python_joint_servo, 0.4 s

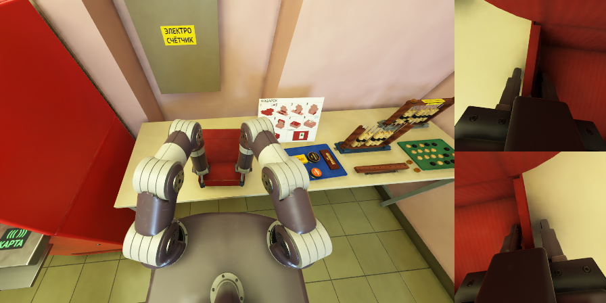R joints -19 57 20 102 28 -25 -11, 473 -93 24, 43 -6 -90, 2 -100 8, 34. L joints -12 49 36 95 33 -29 -24, 468 162 24, 45 17 -88, -1 -98 -19, 30. Torso joints 784. Base. Head 0 54. Camera 11 1 850, 58 0 -81, 0 -100 0
right.servo_j([-0.330, 0.995, 0.353, 1.774, 0.488, -0.432, -0.200])
right.gripper.move(0.034)
left.servo_j([-0.209, 0.857, 0.625, 1.662, 0.568, -0.504, -0.410])
left.gripper.move(0.030)
torso.move(0.784)
base.move(0.000, 0.000, 0.000)
head.move(0.001, 0.949)

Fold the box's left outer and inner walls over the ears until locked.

right.servo_j([-0.334, 0.902, 0.371, 1.845, 0.461, -0.466, -0.160])
right.gripper.move(0.036)
left.servo_j([-0.180, 0.744, 0.679, 1.719, 0.417, -0.517, -0.249])
left.gripper.move(0.038)
